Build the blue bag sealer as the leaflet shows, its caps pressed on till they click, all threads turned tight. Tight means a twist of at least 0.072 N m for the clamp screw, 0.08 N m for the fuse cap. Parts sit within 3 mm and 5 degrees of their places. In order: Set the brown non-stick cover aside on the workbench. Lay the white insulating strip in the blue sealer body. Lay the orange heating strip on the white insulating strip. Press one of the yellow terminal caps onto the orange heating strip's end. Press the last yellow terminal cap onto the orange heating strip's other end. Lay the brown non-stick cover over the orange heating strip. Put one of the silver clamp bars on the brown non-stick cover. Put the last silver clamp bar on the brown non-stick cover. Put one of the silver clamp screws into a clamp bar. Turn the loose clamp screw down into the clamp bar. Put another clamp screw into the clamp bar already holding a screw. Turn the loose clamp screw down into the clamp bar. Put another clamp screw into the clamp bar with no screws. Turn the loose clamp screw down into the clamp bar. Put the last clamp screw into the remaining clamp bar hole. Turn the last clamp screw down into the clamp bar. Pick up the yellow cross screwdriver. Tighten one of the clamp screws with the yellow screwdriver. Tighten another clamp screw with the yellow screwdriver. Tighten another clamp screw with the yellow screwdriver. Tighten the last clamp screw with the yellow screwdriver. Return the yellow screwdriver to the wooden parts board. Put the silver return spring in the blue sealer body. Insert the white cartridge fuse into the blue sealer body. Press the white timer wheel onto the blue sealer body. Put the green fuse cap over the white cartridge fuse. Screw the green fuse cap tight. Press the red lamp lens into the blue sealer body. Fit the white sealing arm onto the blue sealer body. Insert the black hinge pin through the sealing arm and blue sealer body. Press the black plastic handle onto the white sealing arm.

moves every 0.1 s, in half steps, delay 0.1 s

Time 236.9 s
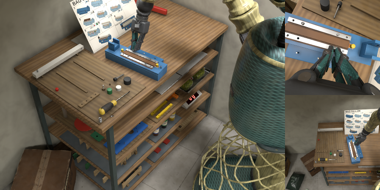C544 R492796647481593469416501554008e553639627

hold
hold
R500500498
R500502498
R500502498
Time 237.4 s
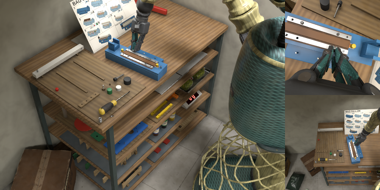C544 R492797647481593469416501555008e553640627

R500502498
R500502498
hold
hold
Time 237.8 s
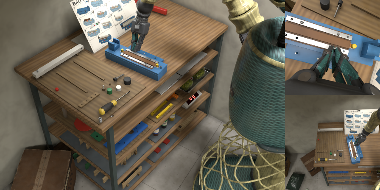C544 R492797647481593469416501555008e552640628

hold
hold
R500500500500500502510
R500500500500500502507
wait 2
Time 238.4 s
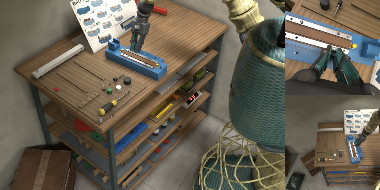C544 R492797647480593469416500555014e553640629

R500494498500498498500
R500486500500496498500
R498482500500486500500
R496486501502470500500
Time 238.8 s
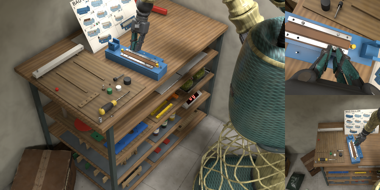C544 R492796647481593469415501552015e553639627

R493494502504448499500
R489498501507430498500e470518486
R488500499507418498500e467520485
R489498495506412500500e470520486
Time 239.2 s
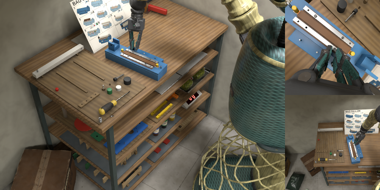C544 R490794648496594467401500513015e550641625

R491498496508410502500
R489498493508410502500
R489496493507410504500
R492498492505410503500
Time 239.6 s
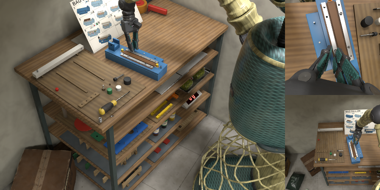C544 R488794647515596476415501448015e545644623

R494498490505410505500
R495498488505410505500
R495496486504410507500
R497498487502410507500
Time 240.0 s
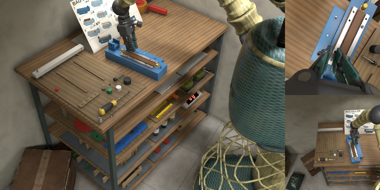C544 R486794645523597493466501406015e544644621

R501498488500410508500
R502498490500412508500
R505496489498412508500
R505498489499410506500
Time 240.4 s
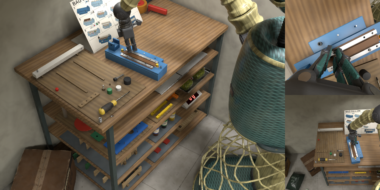C544 R486793642516598508540500408015e550641624

R506498491497410505500
R506498493495410505500
R508498494495410505500
R510498494495410505500
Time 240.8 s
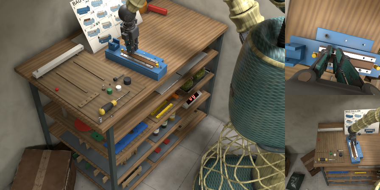C544 R488793641506599512589500454015e557639634

R507498496493410502500
R508498500494410500500
R508498502492410500500
R508498500492410498500
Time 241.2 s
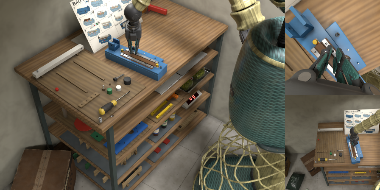C544 R489792641498600508598500520015e566642653

R506498501494410499500
R505500503495410497500
R505500503495410495500
R503498505495410495500
